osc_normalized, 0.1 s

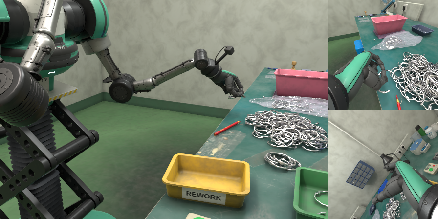R 467 -27 482, 73 69 1, 69 -73 -7, 96, tips 15 -12 123, 21 106 124, 4 106 125, -13 107 122, -28 104 102. L 595 445 74, 58 -6 -81, -11 -99 -1, 0, tips 19 -38 106, 20 -52 109, 6 -45 63, -10 -43 56, -22 -41 51. Camera 786 -670 385, -40 86 -31, 91 42 0

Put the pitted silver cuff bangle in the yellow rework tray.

[0.000, 0.000, 0.000, 0.000, 0.000, 0.000, -1.00, 0.000, 0.000, 0.000, 0.000, 0.000, 0.000, 0.000, 0.000, 0.000, 0.000, 0.000, 0.000, 0.000, 0.000, 0.000, 0.008, -0.067, 0.027, -0.001, -0.015, -0.028, 0.99, 0.000, 0.000, 0.000, 0.000, 0.000, 0.000, 0.000, 0.000, 0.000, 0.000, 0.000, 0.000, 0.000, 0.000, 0.000]
